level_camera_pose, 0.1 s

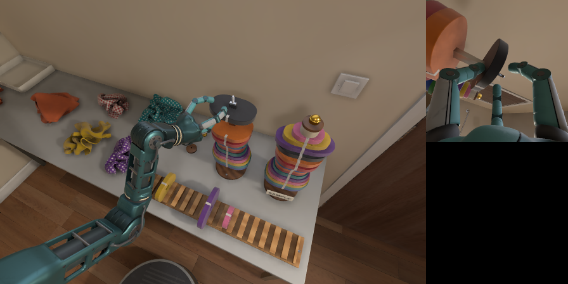R -16 480 462, 74 0 67, -1 -100 1, 50, tips 0 -34 153, 28 16 153, -28 16 152. Base. Camera 1692, -5 82 57, 100 6 0
R496620366574500567499400501050t500500500i500500500m500500500 B500500500

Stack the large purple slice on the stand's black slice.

R496626365574500567499400501049m499500500
